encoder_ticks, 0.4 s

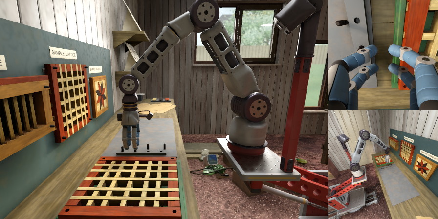R joints -9 28 110 1 42 -82, 798 80 926, 0 1 -100, 0 100 1, 18, tips 19 -17 146, 18 17 146, -18 17 146, -18 -17 147. Torso joints 395. Camera 657 808 1245, 1 -97 -23, -100 -1 0
1950,2369,3296,2060,2528,1114,18,19,-17,146,18,17,146,-18,17,146,-18,-17,147,395

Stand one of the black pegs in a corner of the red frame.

2010,2379,3280,2052,2535,1054,17,19,-16,147,18,16,146,-18,17,147,-18,-17,147,395
